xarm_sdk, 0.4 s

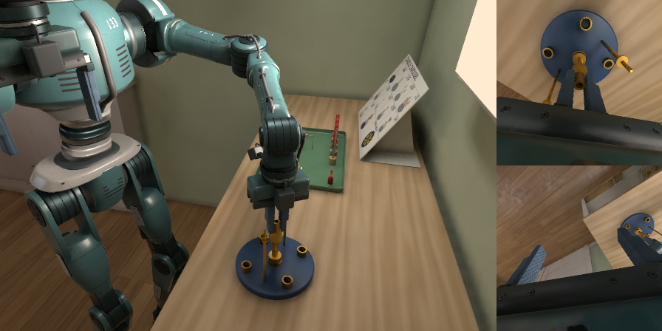R 361 -229 404, 0 0 -100, 0 100 0, 110. L 564 38 124, 0 0 -100, 63 77 0, 15. Base. Camera 815 -423 598, -48 70 -53, 83 56 -1
right.set_servo_cartesian([361.4, -229.0, 404.1, 180.0, 0.0, 180.0])
right.set_gripper_position(850)
left.set_servo_cartesian([563.5, 38.4, 124.5, 179.9, -0.2, 140.6])
left.set_gripper_position(115)
base.move(0.0, 0.0, 0.0)

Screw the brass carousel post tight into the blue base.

right.set_servo_cartesian([361.7, -228.8, 404.2, 180.0, 0.0, 180.0])
left.set_servo_cartesian([563.4, 38.4, 124.4, 179.9, -0.1, 89.8])
left.set_gripper_position(0)
base.move(0.0, -0.1, 0.0)
